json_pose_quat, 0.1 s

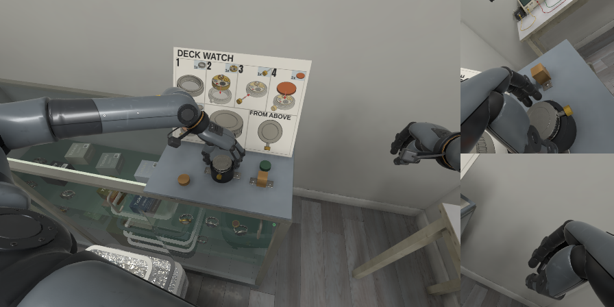R 586 -212 181, 22 1 -98, 97 8 22, 8, tips 17 34 123, 25 59 124, 6 59 125, -14 59 121. L 497 206 61, -1 -1 -100, -32 95 0, 66, tips 16 -4 124, 27 -87 125, 6 -87 125, -13 -40 65. Base. Head 22 50. Camera 121 30 592, 60 24 -77, 37 -93 0
{"right": {"position": [0.586, -0.212, 0.181], "rotation": [0.079, 0.673, 0.731, 0.077], "gripper": 0.008, "thumb": [0.017, 0.034, 0.123], "index": [0.025, 0.059, 0.124], "middle": [0.006, 0.059, 0.125], "ring": [-0.014, 0.059, 0.121]}, "left": {"position": [0.497, 0.206, 0.061], "rotation": [0.004, 0.161, -0.987, 0.002], "gripper": 0.066, "thumb": [0.016, -0.004, 0.124], "index": [0.027, -0.087, 0.125], "middle": [0.006, -0.087, 0.125], "ring": [-0.013, -0.040, 0.065]}, "base": [0.000, 0.000, 0.000], "head": [0.384, 0.871]}

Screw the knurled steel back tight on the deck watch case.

{"right": {"position": [0.586, -0.213, 0.181], "gripper": 0.009, "index": [0.024, 0.059, 0.124]}, "left": {"position": [0.498, 0.204, 0.061], "rotation": [0.004, 0.330, -0.944, 0.003], "gripper": 0.065, "thumb": [0.016, -0.006, 0.124], "middle": [0.006, -0.088, 0.125], "ring": [-0.013, -0.040, 0.067]}}
